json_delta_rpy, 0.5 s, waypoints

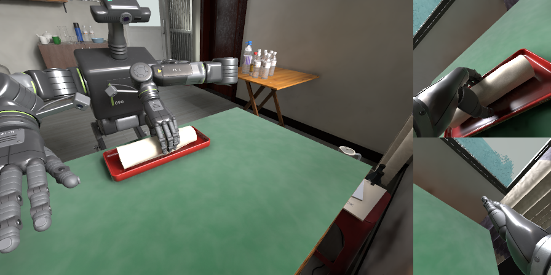R 707 -277 128, 51 0 -86, 86 0 51, 28, tips 56 104 75, 26 140 101, 4 153 102, -18 145 97, -40 123 85. L 488 -21 33, 13 0 -99, -99 2 -13, 75, tips 15 -2 125, 21 -92 125, 4 -92 125, -12 -92 122, -28 -93 108. Base. Camera 961 -208 368, -67 53 -53, 60 80 3

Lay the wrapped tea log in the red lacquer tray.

{"right": {"position": {"x": 0.0, "y": 0.0, "z": 0.3}, "thumb": {"thumb_x": -0.2, "thumb_y": 0.1, "thumb_z": 0.0}, "index": {"index_x": 0.0, "index_y": 2.8, "index_z": -3.7}, "middle": {"middle_x": 0.0, "middle_y": -0.3, "middle_z": 0.0}, "ring": {"ring_x": -0.2, "ring_y": -0.2, "ring_z": -0.2}, "little": {"little_x": 0.1, "little_y": -0.4, "little_z": -0.2}}, "left": {"position": {"x": -3.7, "y": 6.0, "z": 58.8}, "thumb": {"thumb_x": 0.1, "thumb_y": -0.1, "thumb_z": 0.0}, "index": {"index_x": 0.0, "index_y": -0.2, "index_z": 0.0}, "middle": {"middle_x": 0.1, "middle_y": -0.2, "middle_z": 0.0}, "ring": {"ring_x": 0.0, "ring_y": -0.2, "ring_z": 0.0}, "little": {"little_x": -0.1, "little_y": -0.1, "little_z": 0.1}}, "base": {"forward": 0.1, "left": 0.0, "turn_left": 0.0}}
